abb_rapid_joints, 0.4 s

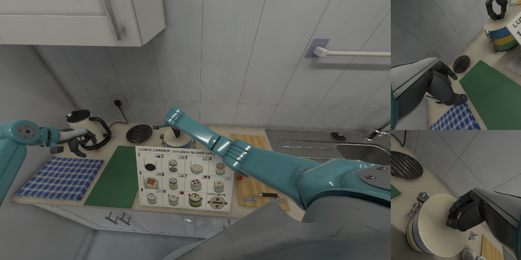R joints 45 8 -37 66 0 -77 55, 607 -175 183, 0 0 -100, 91 -42 0, 17, tips 16 29 125, 24 60 126, 7 62 125. L joints 53 24 -33 68 52 -69 -17, 609 208 262, 0 0 -100, -82 57 0, 30, tips 15 -16 124, 15 -78 125, 6 -44 74. Torso joints 475. Base. Head -26 45. Camera 98 -35 722, 64 -31 -70, -44 -90 0
T_ROB_R: MoveAbsJ [45.1,8.5,-36.5,66.2,0.2,-76.9,55.3], vmax, fine, tool0;
T_ROB_R: g_MoveTo 17.3;
T_ROB_R: Set_thumb [15.5,28.9,124.7];
T_ROB_R: Set_index [24.3,60.2,125.8];
T_ROB_R: Set_middle [6.9,62.2,125.4];
T_ROB_L: MoveAbsJ [53.0,24.3,-33.2,67.9,52.4,-69.4,-16.9], vmax, fine, tool0;
T_ROB_L: g_MoveTo 29.9;
T_ROB_L: Set_thumb [14.5,-15.8,124.2];
T_ROB_L: Set_index [15.2,-77.8,124.9];
T_ROB_L: Set_middle [6.5,-43.7,74.2];
Set_torso [475.0];
Set_base [0.0,0.0,0.0];
Set_head [-25.8,44.8];

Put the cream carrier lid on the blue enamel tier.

T_ROB_R: MoveAbsJ [45.1,8.4,-36.5,66.0,0.1,-76.7,55.3], vmax, fine, tool0;
T_ROB_R: g_MoveTo 22.6;
T_ROB_R: Set_thumb [15.4,25.6,124.9];
T_ROB_R: Set_index [24.6,63.1,125.3];
T_ROB_R: Set_middle [6.9,65.2,125.4];
T_ROB_L: g_MoveTo 30.2;
T_ROB_L: Set_thumb [14.6,-15.9,124.2];
T_ROB_L: Set_index [15.1,-77.9,124.9];
T_ROB_L: Set_middle [6.5,-43.7,74.1];
Set_base [0.0,0.2,0.0];
Set_head [-25.7,44.8];
